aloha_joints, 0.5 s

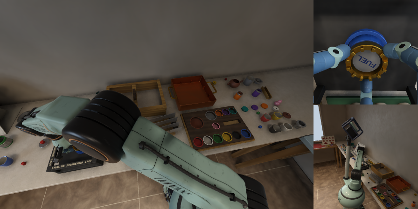R joints -61 50 69 -8 58 5, 288 551 66, 0 0 -100, 49 87 0, 49, tips 0 -30 146, 28 17 146, -30 18 146. Torso joints 275. Base. Head -10 55. Camera 44 197 674, 57 -10 -82, -17 -98 0
[-1.064, 0.867, 1.206, -0.142, 1.010, 0.081, 0.34, 0.000, -0.030, 0.146, 0.028, 0.017, 0.146, -0.030, 0.018, 0.146, 0.275, 0.000, 0.000, 0.000, -0.175, 0.959]

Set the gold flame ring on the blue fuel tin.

[-1.064, 0.866, 1.209, -0.142, 1.008, 0.081, 0.47, 0.000, -0.043, 0.146, 0.038, 0.023, 0.147, -0.040, 0.024, 0.147, 0.275, 0.000, 0.000, 0.000, -0.173, 0.960]
